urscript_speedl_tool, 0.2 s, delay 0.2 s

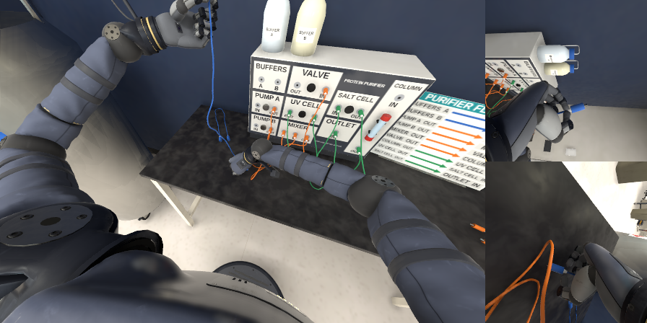R -3 588 451, 1 69 72, -76 48 -44, 11, tips 17 28 106, 18 66 108, 6 43 74, -10 41 66, -21 39 60. L -59 50 470, 83 -50 -26, -48 -38 -79, 0, tips 18 -36 107, 20 -51 108, 6 -44 64, -10 -42 57, -22 -41 52. Base. Head 21 52. Camera 616, 0 78 62, 100 0 0

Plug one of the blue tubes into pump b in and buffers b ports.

speedl(in_tool([0.000, 0.000, 0.000, 0.00, 0.00, 0.00]), a=5) # right
rq_move(225) # right
set_thumb([0.000, 0.000, 0.000]) # right
set_index([0.000, 0.000, 0.000]) # right
set_middle([0.000, 0.000, 0.000]) # right
set_ring([0.000, 0.000, 0.000]) # right
set_little([0.000, 0.000, 0.000]) # right
speedl(in_tool([0.000, 0.000, 0.000, 0.00, 0.00, 0.00]), a=5) # left
rq_move(254) # left
set_thumb([0.000, 0.000, 0.000]) # left
set_index([0.000, 0.000, 0.000]) # left
set_middle([0.000, 0.000, 0.000]) # left
set_ring([0.000, 0.000, 0.000]) # left
set_little([0.000, 0.000, 0.000]) # left
set_base([0.000, 0.000, 0.00])
set_head([0.00, 0.00])
